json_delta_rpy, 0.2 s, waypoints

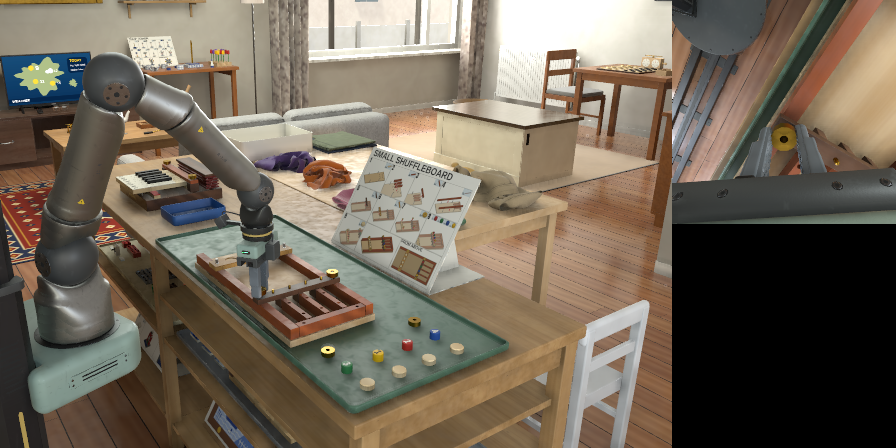R 348 -218 79, 0 0 -100, 94 34 0, 25. Base. Camera -558 -1156 693, 73 59 -34, 63 -78 0

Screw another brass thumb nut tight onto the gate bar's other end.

{"arm": {"position": {"x": -0.1, "y": -0.1, "z": -1.9}, "rotation": {"roll": 0.0, "pitch": 0.0, "yaw": -26.5}, "grip": 0.00}}
